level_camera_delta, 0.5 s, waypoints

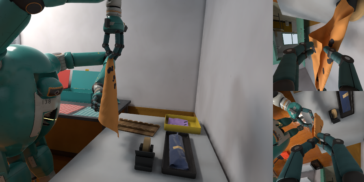R -98 -20 726, -1 100 0, 86 1 -52, 0, tips 0 -7 146, 12 4 148, -12 1 146. L -132 210 767, 33 20 -92, 94 -1 33, 26, tips 0 22 145, 12 -21 146, -12 -20 146. Base. Camera 420, 1 17 99, 100 -5 0

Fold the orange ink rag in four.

R500500500500500500501t500517491i500484493m500491496 L500499489t500500500i500500500m500500500 B500500500
